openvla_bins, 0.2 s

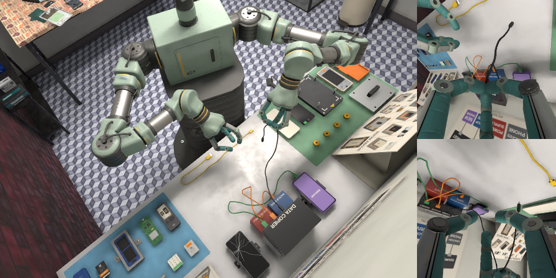R 90 14 1034, 70 58 42, 56 -81 18, 32, tips 0 -24 147, 21 12 146, -21 12 146. L 215 -46 953, -18 79 59, 61 -38 69, 0, tips 0 6 133, 7 -5 134, -7 -4 134. Base. Camera 1873, -12 -47 -87

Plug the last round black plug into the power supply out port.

129 122 131 151 140 136 58 128 128 128 128 128 128 128 128 128 128 128 128 128 128 128 3 128 128 128 128 128 128 128 128 128 128 128 128
